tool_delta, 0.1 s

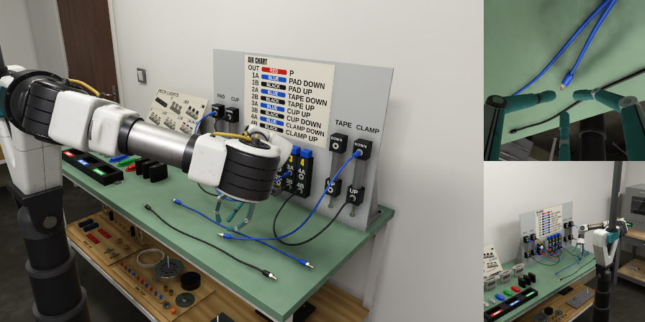R -40 606 958, -48 87 11, -38 -9 -92, 30, tips 0 -21 200, 19 11 200, -18 11 200. Base. Camera 668, 1 38 92, 100 -1 0

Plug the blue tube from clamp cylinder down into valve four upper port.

R517500525498500497499t500500500i499500500m500499500 B500500500
